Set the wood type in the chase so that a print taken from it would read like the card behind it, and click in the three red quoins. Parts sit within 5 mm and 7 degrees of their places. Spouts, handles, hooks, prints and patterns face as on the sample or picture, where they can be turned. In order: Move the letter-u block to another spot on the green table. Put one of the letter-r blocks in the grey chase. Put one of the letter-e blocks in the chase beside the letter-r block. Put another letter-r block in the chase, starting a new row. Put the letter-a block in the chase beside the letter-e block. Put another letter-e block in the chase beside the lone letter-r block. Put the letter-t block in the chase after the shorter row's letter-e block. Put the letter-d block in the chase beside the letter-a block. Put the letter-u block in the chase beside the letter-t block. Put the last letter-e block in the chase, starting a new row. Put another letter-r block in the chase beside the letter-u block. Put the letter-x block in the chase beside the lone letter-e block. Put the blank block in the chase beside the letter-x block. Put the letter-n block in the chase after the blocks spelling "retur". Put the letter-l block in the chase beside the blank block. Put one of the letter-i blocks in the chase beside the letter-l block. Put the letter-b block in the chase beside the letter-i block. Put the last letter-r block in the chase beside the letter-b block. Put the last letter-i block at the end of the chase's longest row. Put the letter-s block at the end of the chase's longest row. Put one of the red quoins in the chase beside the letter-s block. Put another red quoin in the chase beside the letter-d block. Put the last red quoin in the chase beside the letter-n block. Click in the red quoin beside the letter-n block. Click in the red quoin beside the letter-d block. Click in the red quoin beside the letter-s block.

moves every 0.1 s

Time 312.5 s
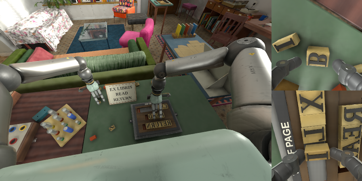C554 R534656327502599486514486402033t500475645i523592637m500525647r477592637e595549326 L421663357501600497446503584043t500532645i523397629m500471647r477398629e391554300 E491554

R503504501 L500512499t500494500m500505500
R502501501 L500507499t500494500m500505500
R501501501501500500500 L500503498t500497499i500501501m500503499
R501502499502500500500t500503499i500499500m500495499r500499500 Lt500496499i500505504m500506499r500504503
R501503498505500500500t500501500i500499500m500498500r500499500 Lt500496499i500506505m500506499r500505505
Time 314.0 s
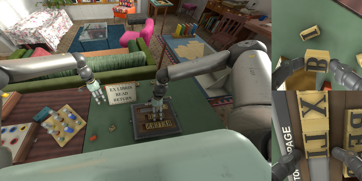C554 R535660327500600498514498401045t500468645i523599633m500530647r477599633e598550325 L427653351501600497448503585033t500527645i523407637m500476647r477407637e388550297 E491554

R500491499i500504497r500504497e500496500 L540495454498506499500e499497498
R501489501500502500500 L542495449498506499500e501498500
R501489504500506500500t500499500m500501500 L542496448498506500500
R501489515501515500500t500498500 L544494457498506499500
R501493524500525500500 L547497463498506499500
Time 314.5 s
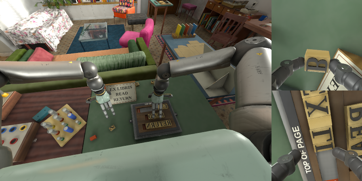C554 R535654332500600498498498400046t500467645i523603629m500531647r477603629e599548324 L453650324502600494459506591033t500526645i523407637m500476647r477407637e389548299 E491554

R501494532500533500500 L549498472498506499500e531497521
R502493537501537499500 L552498479498507499500e540491524
R503493538501538499500e494499503 L553499484498507499500e547495524
R502494537501539500500e492499504 L554500488498506499500
R501496537501539500500 L556501496498506499500
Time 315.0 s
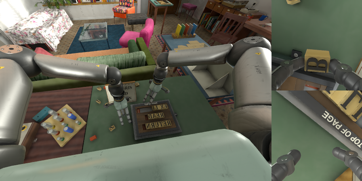C554 R536652352499600499433498426047t500467645i523602629m500531647r477602629e597548325 L481650315502600491471510595033t500526645i523407637m500476647r477407637e411547311 E491554

R501498537501538500500 L557503504498506499500
R501498538501539499500 L561503513498506499500
R501499537501538499500 L562503518499506499500
R501501537501538499500 L561503518499506499500
R501502536501538499500 L557503514499505499500
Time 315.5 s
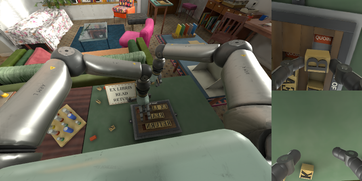C554 R537652374500600500400500492047t500467645i523602629m500531647r477602629e590552328 L515652322502599486482514597033t500526645i523407637m500476647r477407637e444552316 E491554

R500502534501535500500 L546504509499504499500
R500502528501530500500e477503509 L531503504500503499500
R499500519501521499500e480498506 L516501501501502499500
R499499510501511499500e487496504 L504500500e508497498
R499499503e493499502 Le505498499
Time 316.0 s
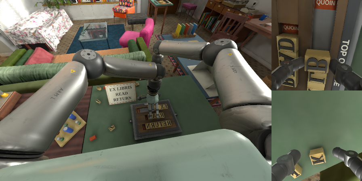C554 R537653386500600501405500532047t500467645i523602629m500531647r477602629e580553331 L528653324502599486486514598033t500526645i523407637m500476647r477407637e461553314 E491554

R500498500500501500500 L499499499
L500500498500500500500
hold
L499500499
R499499498 L498504499
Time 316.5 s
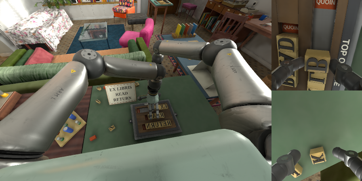C554 R537653386500600501405500533047t500467645i523602629m500531647r477602629e580552331 L528654324502599486486514598033t500526645i523407637m500476647r477407637e461552314 E491554

L499508500
L502509500
L504507500
L503504501500500500500
L500501501
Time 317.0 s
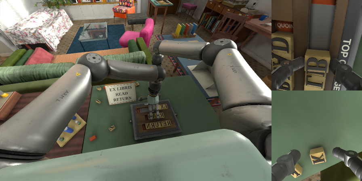C554 R537653386500600501405500532047t500467645i523602629m500531647r477602629e580552331 L529658325502599485486515598033t500526645i523407637m500476647r477407637e464555313 E491554

L499500500501500500500
L499502499502500500500t500497499m500505498
L499503498505500501500t500499500m500502500
L499504497507500501500t500501500m500501500
L500503496507500501500m500499500
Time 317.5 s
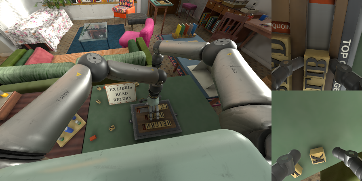C554 R537653386500600501405500532047t500467645i523602629m500531647r477602629e580553331 L529660325501600493486507599035t500526645i523407637m500474647r477407637e464555313 E491554

L500501497506500501500t500502500
Lt500502500m500499500
Lt500504500m500497500
Lt500505500i500497498m500496500r500497498
Li500494495r500494495
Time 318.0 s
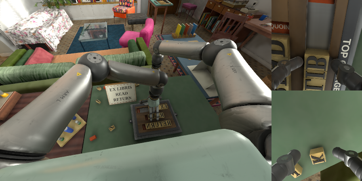C554 R537653386500600501405500532047t500467645i523602629m500531647r477602629e580552331 L529660325500600497486503599042t500531645i523405636m500471647r477405635e464555313 E491554

Lt500503500i500493494r500493494
L499499498t500501500i500496497
R496499499500502500500 L499495498i500492493
R492498499500505500500 L499491499i500494494
R484497500501511500500 L496488499500502500500i500497497
R475497502501517500500 L491488500500505500500t500501500i500499499m500499500
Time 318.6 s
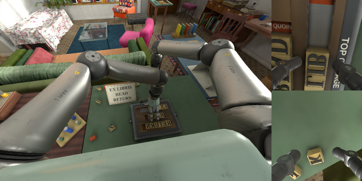C554 R535652386500600501408500538047t500467645i523602629m500531647r477602629e577553332 L529658324500600497487503599045t500532645i523399630m500470647r477402633e463553314 E491554

R468498503500521501500e471503504 L476492502500513500500
R465499503500524501500e467500504 L460496503500523499500
R464501503501524500500 L448497505500530499500t500501500
R465502503501524500500 L443497505500533500500
R466505503501524501500 L441496506500535500500
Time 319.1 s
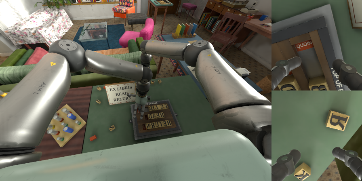C554 R516653389499600502435498576047t500467645i523602629m500531647r477602629e561556334 L507654327499600497531503595046t500533645i523398629m500469647r477402633e445545316 E491554

R469509503501522501500 L442497506500535500500
R475511501501518500500 L442497506500535500500
R482512500501512500500 L441497505500535500500
R491509500501506500500 L441496505500535500500e460479488
R498503499501502500500 L442496506500535500500e460488487
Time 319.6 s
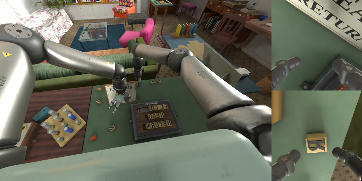C554 R504659390499600503459497591047t500467645i523602629m500531647r477602629e548562333 L475653331497600499583503555047t500533645i523398629m500469647r477402633e422533312 E491554

R501500498 L441497506500535500500e454499485
L442498505500534500500e449510482
L440498506500535500500e448514478
L441499507500536500500e453514476
L444502511500536500500e464514479
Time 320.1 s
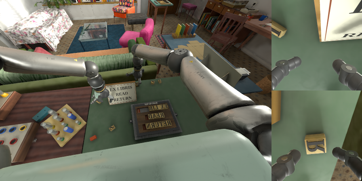C554 R504659390499600503460497591047t500467645i523602629m500531647r477602629e548562333 L442652335497600500600503491047t500533645i523398629m500469647r477402633e394537300 E491554

L451507514500533500500e477510485
L463513516501527501500
L475516516501520501500
L487512510500512501500
L496506503
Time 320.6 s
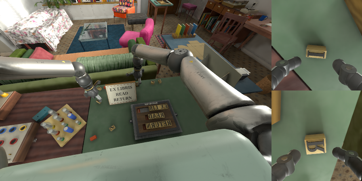C554 R504659390499600503460497591047t500467645i523602629m500531647r477602629e548562333 L424659343497600501586503449047t500533645i523398629m500469647r477402633e388541296 E491554

R501499498
L501499498501500500500
hold
L501499499
hold
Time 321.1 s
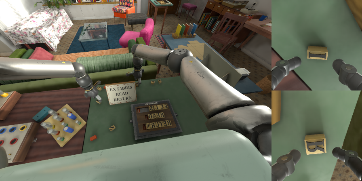C554 R504659390499600503460497591047t500467645i523602629m500531647r477602629e548562333 L424659343497600501586503449047t500533645i523398629m500469647r477402633e388541296 E491554

hold
hold
R502499498 L502499499
hold
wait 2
R501502498
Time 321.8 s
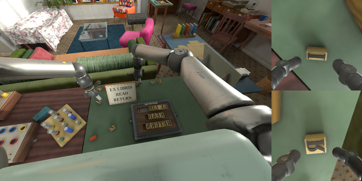C554 R504659390499600503460497591047t500467645i523602629m500531647r477602629e548562333 L424659343497600501586503449047t500533645i523398629m500469647r477402633e388541296 E491554

R501505498t500502500m500497500
R502511498t500506500m500494500
R502516498500499501500
R501513498t500506500m500494500
R501507498500500500500t500506500m500495500
